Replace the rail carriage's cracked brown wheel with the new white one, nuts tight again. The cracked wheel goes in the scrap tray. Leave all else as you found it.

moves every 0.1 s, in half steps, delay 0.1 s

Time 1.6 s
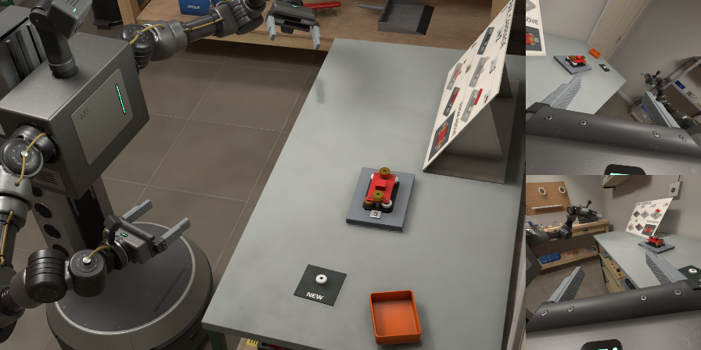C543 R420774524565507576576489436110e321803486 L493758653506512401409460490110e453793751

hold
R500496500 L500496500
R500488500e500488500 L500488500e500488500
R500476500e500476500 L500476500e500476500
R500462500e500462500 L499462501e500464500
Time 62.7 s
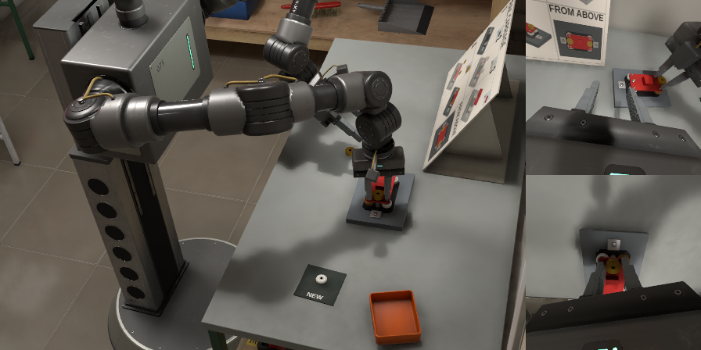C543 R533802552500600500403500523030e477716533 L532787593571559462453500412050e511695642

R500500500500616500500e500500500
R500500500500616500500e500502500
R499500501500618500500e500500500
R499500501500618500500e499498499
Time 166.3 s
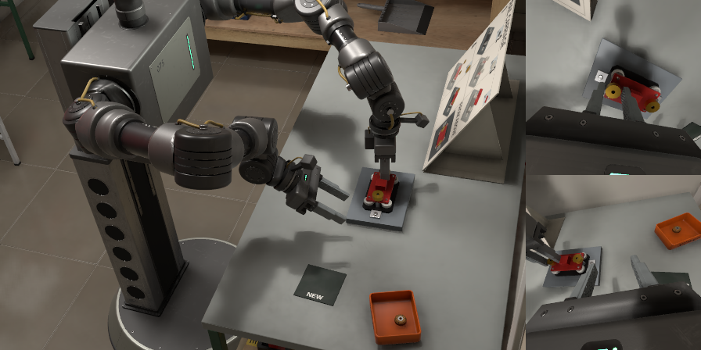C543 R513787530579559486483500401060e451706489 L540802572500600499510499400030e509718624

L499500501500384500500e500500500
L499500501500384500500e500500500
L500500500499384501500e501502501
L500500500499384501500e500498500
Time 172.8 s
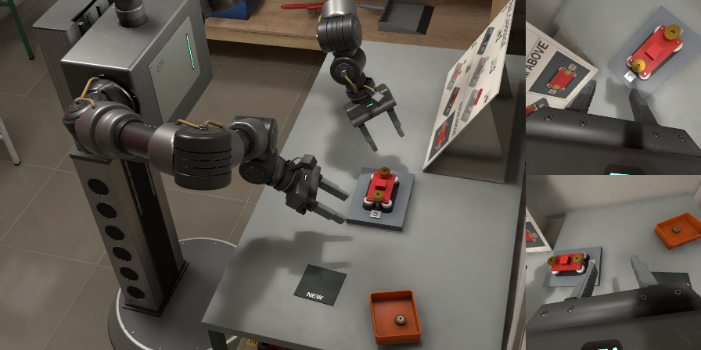C543 R513787530579559486483500401060e451706489 L544791589544585472413533463060e521707664

L510490544440440490500
L510488544437444489500
L510490542442452493500e507530558
L508492533452464495500e503524545
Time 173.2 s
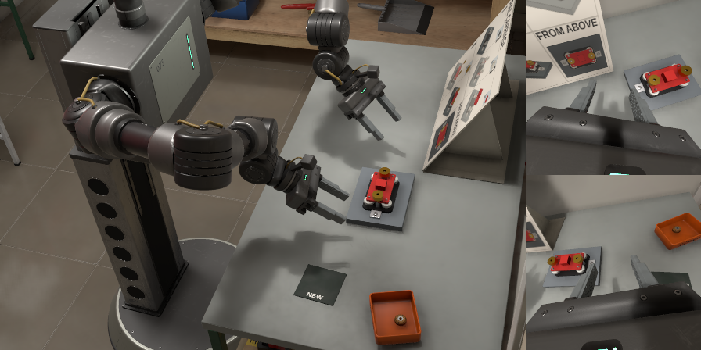C543 R513787530579559486483500401060e451706489 L546788598563567461438514423060e523713677

L506494524465476497500
L502496514479486497500
L501498507490494498500
hold
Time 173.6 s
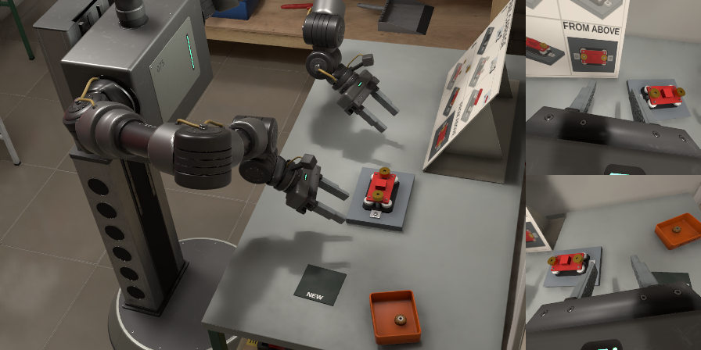C543 R513787530579559486483500401060e451706489 L547787601569559458448500415060e523716682

hold
L500500500500500500500
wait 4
L500500497
hold
hold
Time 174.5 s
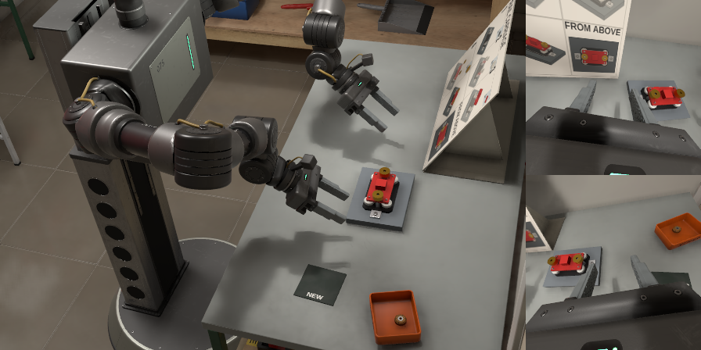C543 R513787530579559486483500401060e451706489 L547788601569558458448500415060e523717682

hold
hold
hold
hold
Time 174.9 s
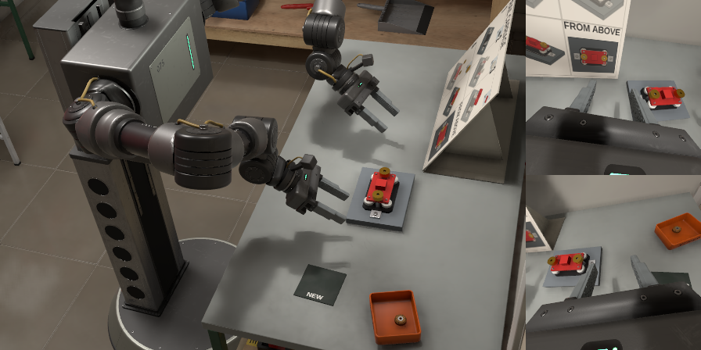C543 R513787530579559486483500401060e451706489 L547788601569558458448500415060e523717682

hold
hold
hold
hold
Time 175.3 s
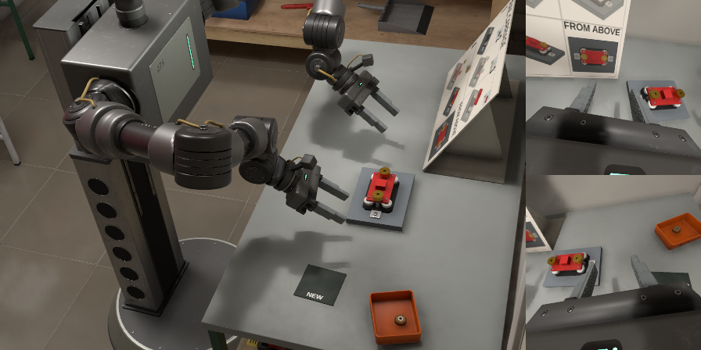C543 R513787530579559486483500401060e451706489 L547788601569558458448500415060e523717682

done
